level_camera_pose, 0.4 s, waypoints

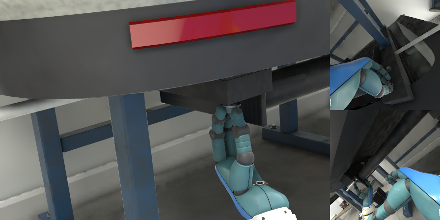R 293 265 643, -86 0 -50, -50 0 86, 96, tips 15 -12 123, 21 106 124, 4 106 125. L 70 185 607, -1 -100 0, 31 0 -95, 12, tips 15 -33 124, 24 -60 125, 6 -60 125. Base. Camera 363, -3 27 96, 99 11 0
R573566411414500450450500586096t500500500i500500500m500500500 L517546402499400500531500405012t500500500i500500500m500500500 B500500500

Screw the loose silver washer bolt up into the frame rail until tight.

Ri500500501 L517546402499400500583499444000t502474491i498512496m499512495
